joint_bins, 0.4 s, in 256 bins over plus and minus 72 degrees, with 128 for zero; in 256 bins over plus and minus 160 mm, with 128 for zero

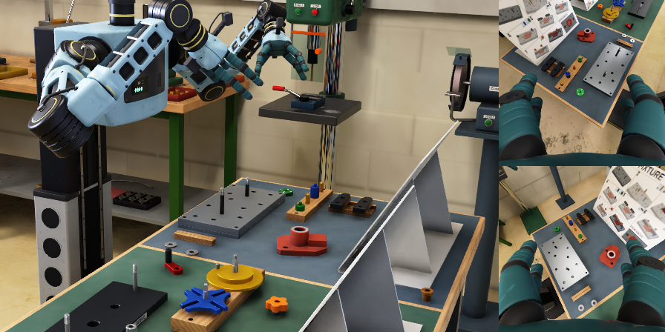R joints 53 59 -19 129 -80 82 -82, 417 -127 379, 35 67 -65, 83 -54 -11, 112, tips 19 -66 131, 19 66 131, -19 66 131, -19 -66 131. L joints -11 54 53 127 -68 100 -121, 355 326 325, 40 -65 -65, -86 -51 -1, 112, tips 19 66 131, 19 -66 131, -19 -66 131, -19 66 131. Torso joints 780. Base. Camera 1042 -1558 655, -36 89 -29, 92 39 3

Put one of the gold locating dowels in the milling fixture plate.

128 128 129 128 128 128 128 255 128 128 128 128 128 128 128 128 128 128 128 128 128 128 128 128 128 128 128 255 128 128 128 128 128 128 128 128 128 128 128 128 128 136 151 126
